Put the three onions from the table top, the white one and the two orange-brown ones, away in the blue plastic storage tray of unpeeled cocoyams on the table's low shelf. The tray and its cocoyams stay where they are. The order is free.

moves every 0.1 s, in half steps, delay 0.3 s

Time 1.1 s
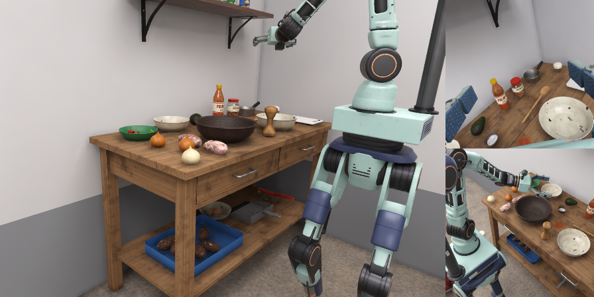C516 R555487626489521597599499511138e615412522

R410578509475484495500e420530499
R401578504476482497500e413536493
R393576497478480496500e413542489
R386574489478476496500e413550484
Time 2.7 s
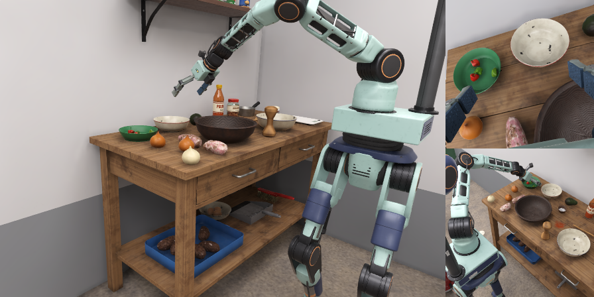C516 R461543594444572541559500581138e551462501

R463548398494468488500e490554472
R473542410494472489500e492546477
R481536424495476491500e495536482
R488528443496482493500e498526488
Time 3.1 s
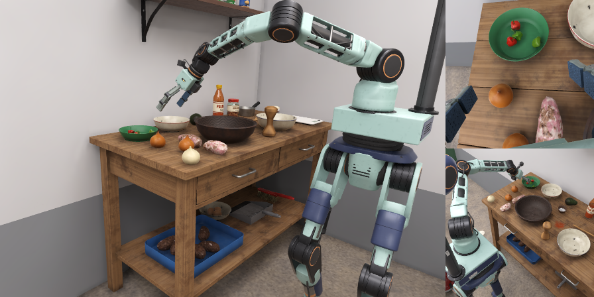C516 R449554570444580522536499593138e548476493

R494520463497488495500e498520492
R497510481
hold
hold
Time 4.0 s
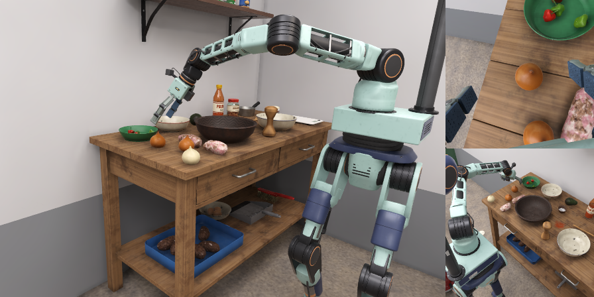C516 R446561556446583512522500598138e547483490

R492556511
R493554513
R494546510
R496538509501502502500
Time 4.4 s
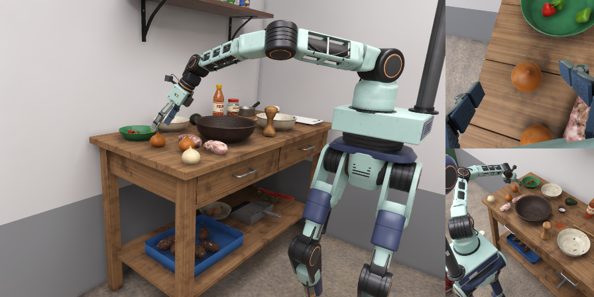C516 R445570558447584512523500597105e545488493

R497530506
R497522504
R497516504
hold
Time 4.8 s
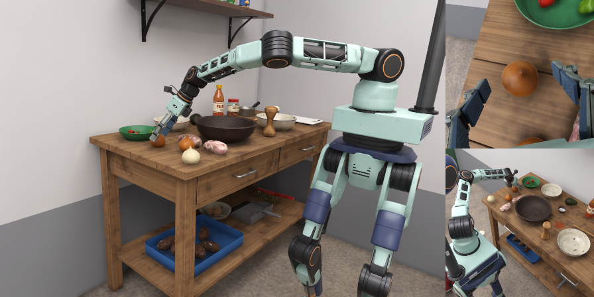C516 R444579560447584513523500597100e544494496

hold
R500498500500500500460
R500500500500500500460
R500500500500500500460
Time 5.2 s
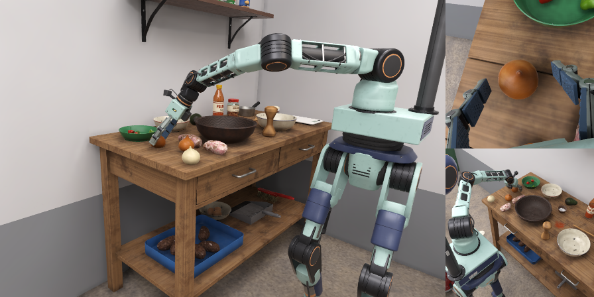C516 R443581561447584513523500597100e544495497

R500500500500500500460
R500500500500500500460
R501500502500500500460
R501500502500500500490
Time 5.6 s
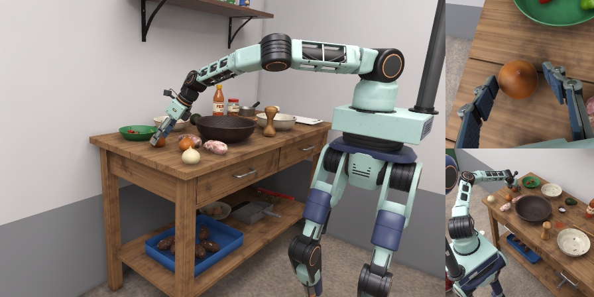C516 R443581560447584513523500597061e544495497

R500500500500500500490
R500500500500500500490
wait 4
R500482500
R500464500
R500442500
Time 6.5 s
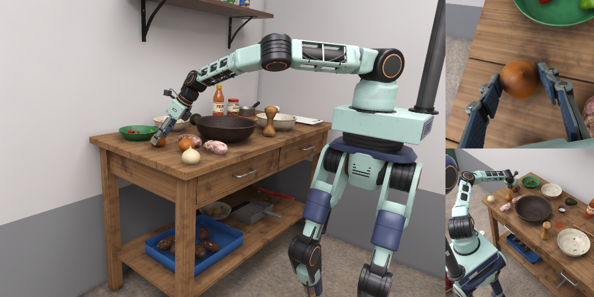C516 R443581561447584513523500597060e544495497

R499430498
R505412493e508458485
R515402485500498500500
R534414466501496497500
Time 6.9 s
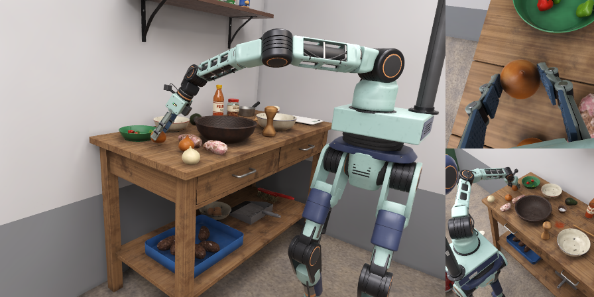C516 R443572561446583513523500597060e545489495

R554434447501494497500
R569462433501492497500
R578486428499490498500e547456426
R579498427498490496500e552464426
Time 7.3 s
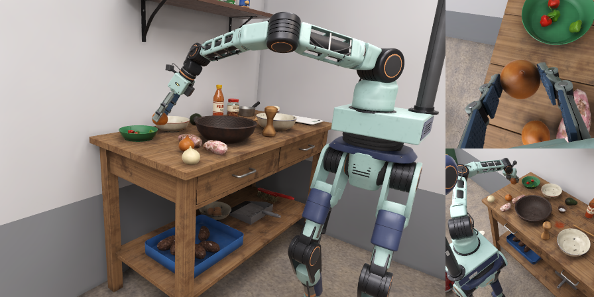C516 R449553556447584512521500598060e550476486

R582500423500490496500
R580500424500492496500
R582502423500490496500
R582502423500490496500e567470443
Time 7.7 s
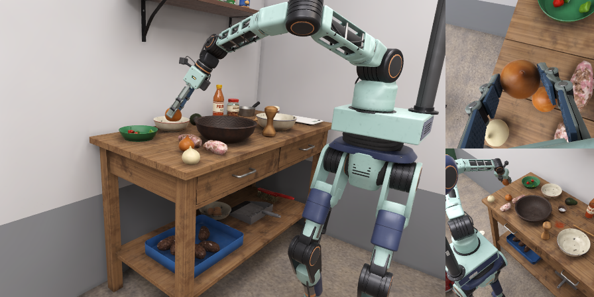C516 R465549540446584508515500599060e561466470

R580502424500490496500e570474443
R580502424501490497500e574474448
R582500423501490497500e580472454
R582500423498490496500e583474457
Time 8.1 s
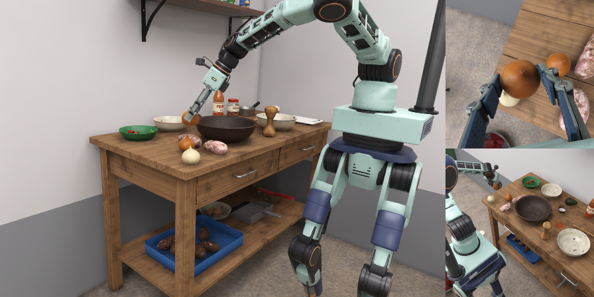C516 R483549523448585504508500600060e576459457

R579500427498492496500
R575502432501492497500
R565500439501492497500
R553500450501494497500e562490481
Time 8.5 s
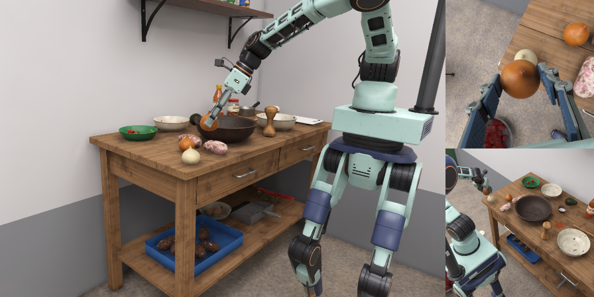C516 R500549507449586500501501600060e594453448

R539500462499494498500e546496485
R523502479
hold
R500500500
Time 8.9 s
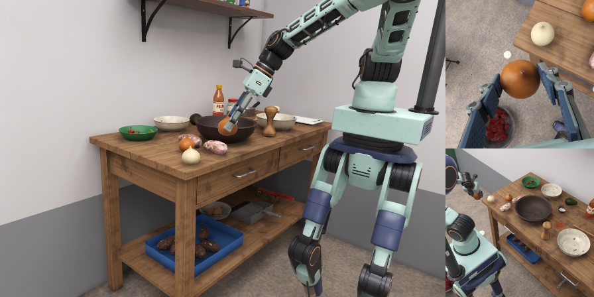C516 R514549495450586498496500600060e609450443

hold
hold
R500502500
R500510500e500510500
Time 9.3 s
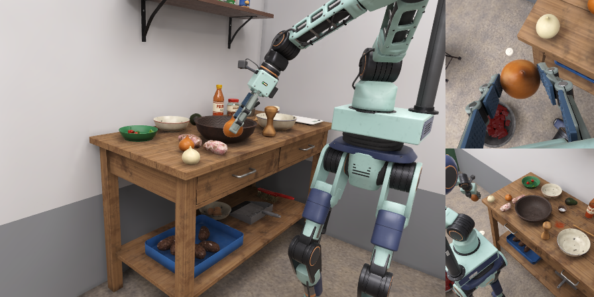C516 R515549493450587497495501600060e610450443

R500518500e501518502
R500522500e501524502
R500528500e501530502
R500536500e500538500
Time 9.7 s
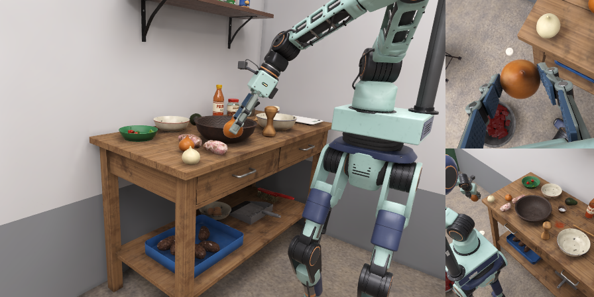C516 R515551493450587497495501600060e610452443

R500542500e498542501
R500548500e497544499
R500550500e495546498
R500544500e497542499
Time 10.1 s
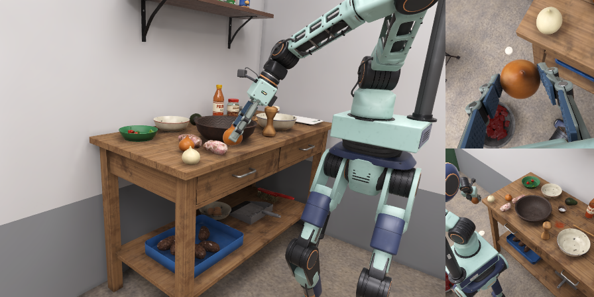C516 R515558493450587497495501600060e610460443

R500538500e500538500
R500538500e501538502
R500540500e501540502
R500540500e502542499
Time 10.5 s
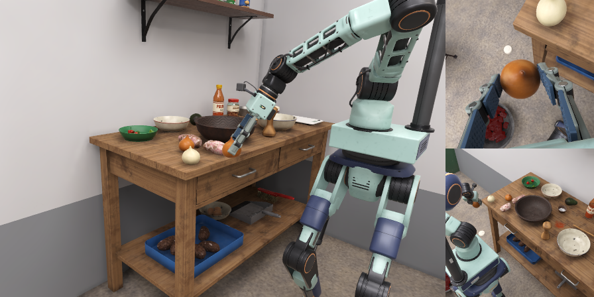C516 R515569493450587497495501600060e609469443

R500542500e500542500
R502542499e500542500
R500540500e500540500
R500538500e500540500
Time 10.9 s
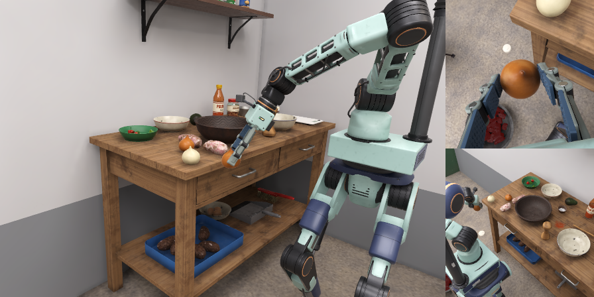C516 R515577493450587497495501600060e609478443

R500536500e501538502
R500536500e503538501
R500542500e500542500
R500542500e500542500
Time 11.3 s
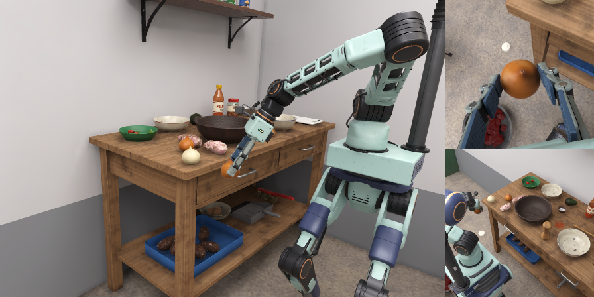C516 R515586493450587497495501600060e609487443

R500540500e500540500
R502538499e501538502
R500542500e500540500
R500542500e500542500
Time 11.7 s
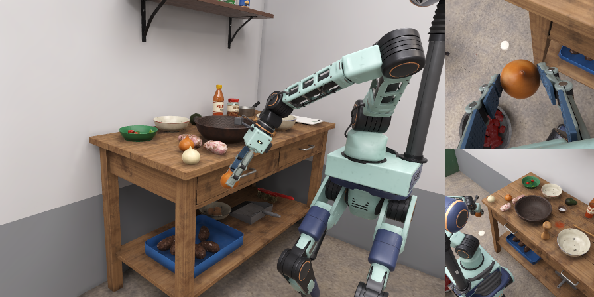C516 R515595493450587497495501600060e609496443

R500538500e502540499
R500536500e503538501
R500540500e500540500
R500540500e500542500
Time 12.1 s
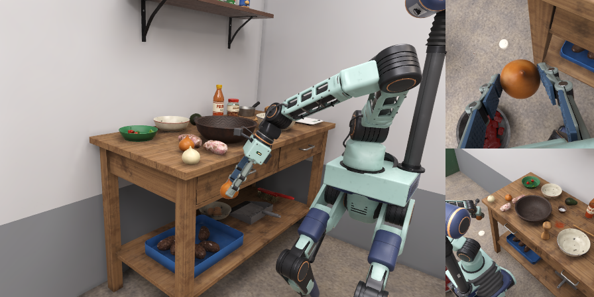C516 R515605493450587497495501600060e609505443

R500540500e500540500
R500540500e500540500
R500540500e500540500
R502540499e500540500
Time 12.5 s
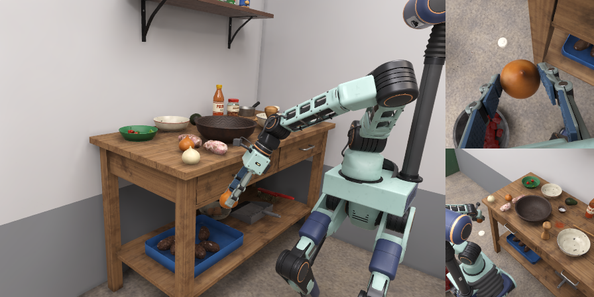C516 R515613493450587497495501600060e609514443

R502536499e501536502
R500534500e501536502
R500538500e500540500
R500540500e500540500
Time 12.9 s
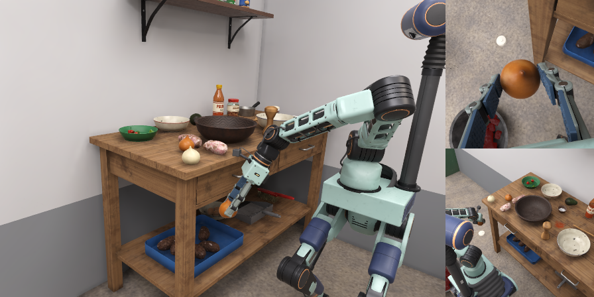C516 R515622493450587497495501600060e609522443

R500540500e500540500
R500540500e500540500
R500538500e500538500
R500534500e501536502
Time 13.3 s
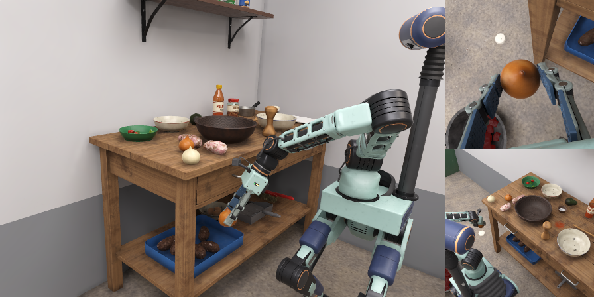C516 R515630493450587497495501600060e609531443

R500530500e504534503
R500524500e506532503
R500518500e505524502
R500510500e502514499
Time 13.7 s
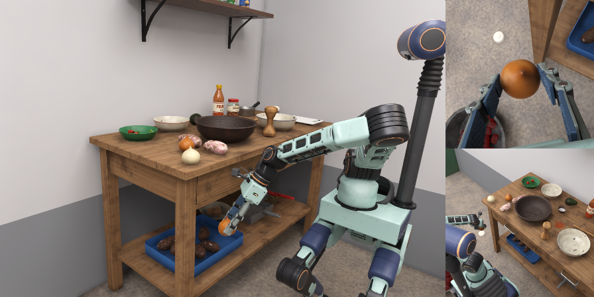C516 R515639493450587497495501600060e609539443

Re497504499
hold
hold
hold
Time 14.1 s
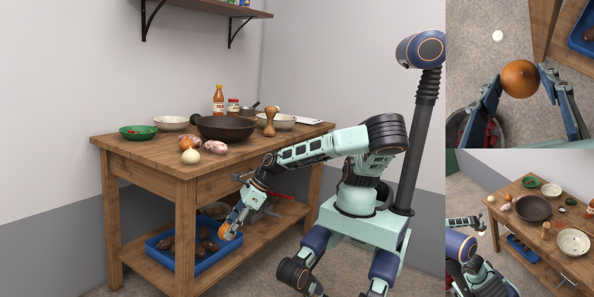C516 R515642493450587497495501600060e610543443

R501502502
R503516505500502500500
R506532512
R507550519498504501500
R509564527498506501500
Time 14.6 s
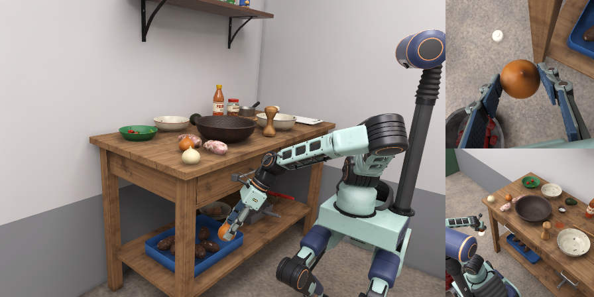C516 R515642493450587497495501600060e609543443

R510578537501510502500e454566481
R512584548502512504500e450584478
R511586560503516505500e448596482
R508582568505518504500e449598488
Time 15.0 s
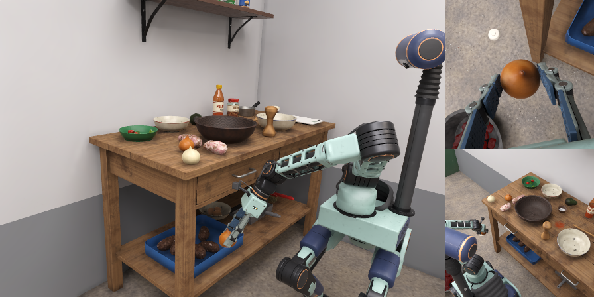C516 R517654498449586498499502600060e601552440

R505576574507520505500
R502574582508524507500
R500562586509526509500
R500556590511526508500
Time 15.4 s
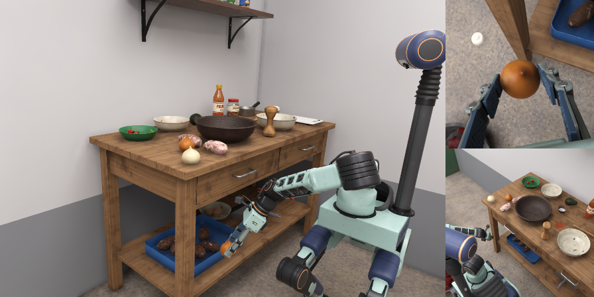C516 R519673511447584507511499599060e589574438

R497550594514528509500
R494544598515530508500
R492538601515532508500
R490530602516532510500
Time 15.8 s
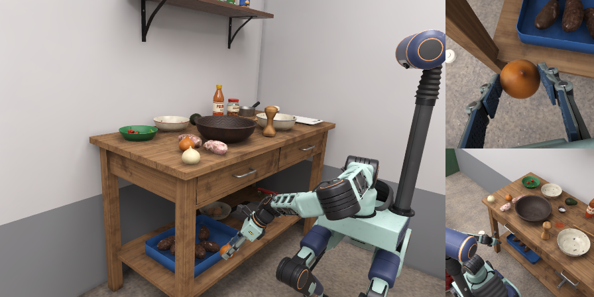C516 R519686530445580523530493595060e581593440

R491524595516530510500
R492518581514524509500
R491514565510520506500
R493510551509516504500
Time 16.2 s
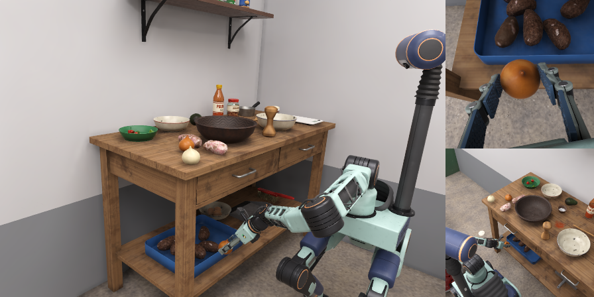C516 R517695552447573544551486585060e575607446

R494504528506510503500
hold
hold
hold
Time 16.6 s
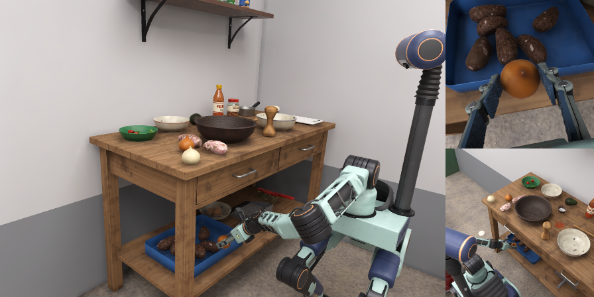C516 R515698566452567557563482575060e572612451

hold
hold
hold
R497498499
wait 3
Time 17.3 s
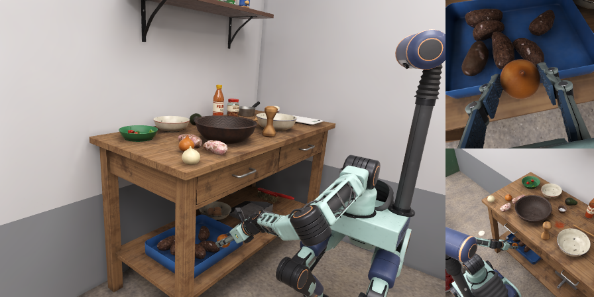C516 R515698566452566557564482575060e572612450

R498504514497504504500
R498508530496510509500
R495512547493516513500
R493516556490518516500
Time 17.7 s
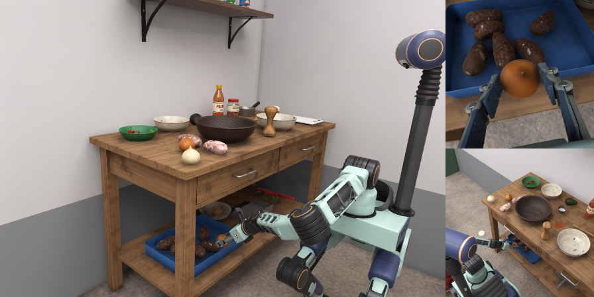C516 R515698567452566557565483574060e571612451

R491518565490522519500
R491520574488526520500
R493522578488526520500
R491522579487526523500
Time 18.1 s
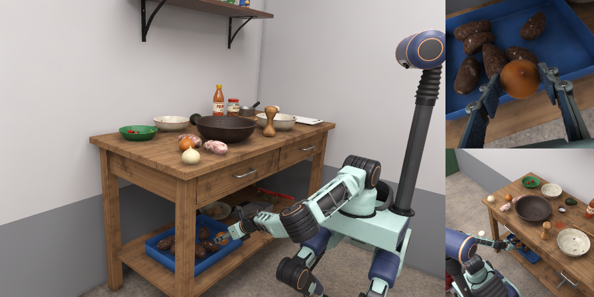C516 R513701579452564560576496565060e564616461

R490520575487526523500
R492520572488524520500
R493522565489522517500
R495526555489522513500
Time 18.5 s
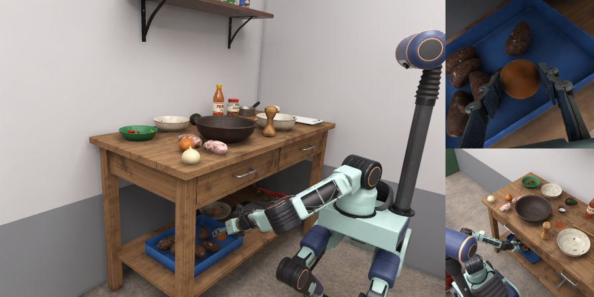C516 R511706596454563563586515548060e554618477

R494534539486520507500
R495540525486514503500
R498540513486510498500
R497538504487508496500
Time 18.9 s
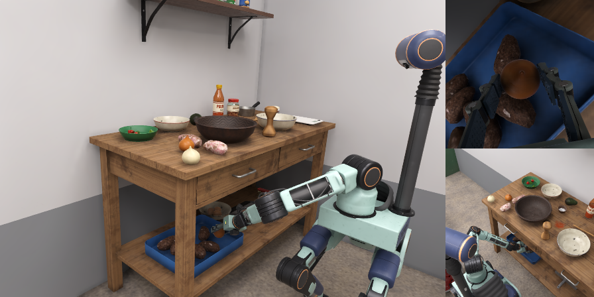C516 R510712608458565564591528531060e548617492

R499532498488508495500
R499526498491506496500
R499518498494502497500
R499512498495502498512
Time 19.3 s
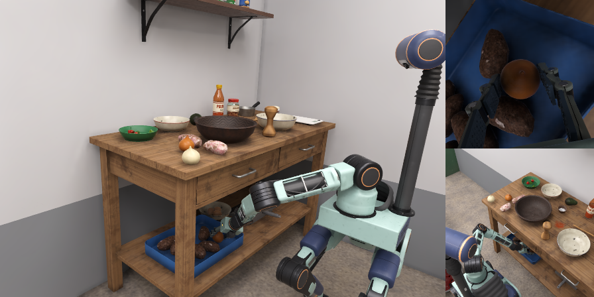C516 R509721610464572560593528522060e545613502

hold
R499502498
hold
hold
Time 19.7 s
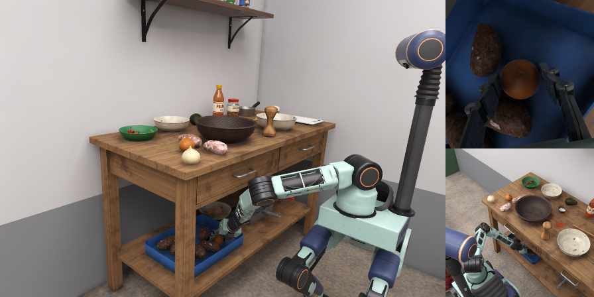C516 R509723610467574558594527519071e544611506

hold
hold
R501500502
hold
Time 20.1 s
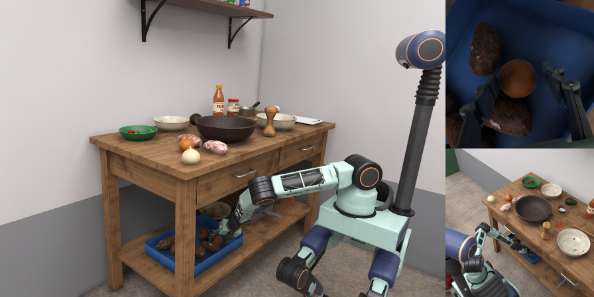C516 R509724610467574558594527519072e544611506

R503502501
hold
hold
hold
